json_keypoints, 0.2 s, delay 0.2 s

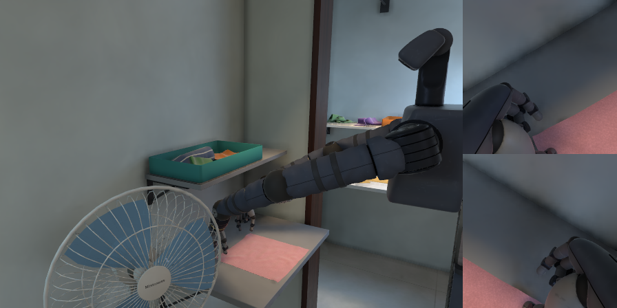R 698 -99 793, -18 24 -95, 98 5 -17, 24, tips 15 20 125, 15 74 126, 6 44 75, -10 40 66, -21 39 60. L 688 127 793, -19 -23 -96, -98 11 17, 26, tips 15 -19 124, 15 -75 125, 7 -44 74, -10 -40 66, -21 -39 60. Base. Camera 24 1109 1419, 51 -83 -21, -85 -52 0
{"right": {"points": [719.6, -127.4, 907.4, 676.5, -99.9, 796.6, 720.2, -97.7, 789.1], "thumb": [15.0, 19.6, 124.6], "index": [15.3, 74.4, 125.6], "middle": [6.5, 43.7, 74.5], "ring": [-9.8, 40.1, 65.9], "little": [-21.4, 38.9, 59.5]}, "left": {"points": [710.7, 154.4, 907.2, 665.9, 129.1, 796.4, 710.7, 124.3, 788.9], "thumb": [15.1, -18.8, 124.2], "index": [14.9, -75.2, 125.2], "middle": [6.6, -43.6, 73.7], "ring": [-9.9, -40.0, 66.0], "little": [-21.4, -38.9, 59.5]}, "base": [0.0, 0.0, 0.000]}

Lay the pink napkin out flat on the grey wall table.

{"right": {"points": [684.6, -126.1, 931.0, 639.8, -100.4, 819.9, 689.4, -97.5, 811.9], "thumb": [15.2, 16.3, 124.6], "index": [15.3, 78.5, 125.6], "middle": [5.7, 43.4, 74.1], "ring": [-9.9, 40.2, 65.7], "little": [-20.6, 39.0, 59.1]}, "left": {"points": [678.2, 154.0, 931.0, 632.1, 131.3, 819.7, 681.1, 125.3, 811.9], "thumb": [15.1, -15.7, 124.2], "index": [15.5, -78.2, 125.1], "middle": [6.5, -43.5, 72.9], "ring": [-9.9, -40.1, 66.0], "little": [-20.8, -38.8, 59.4]}, "base": [-0.1, 0.0, 0.000]}
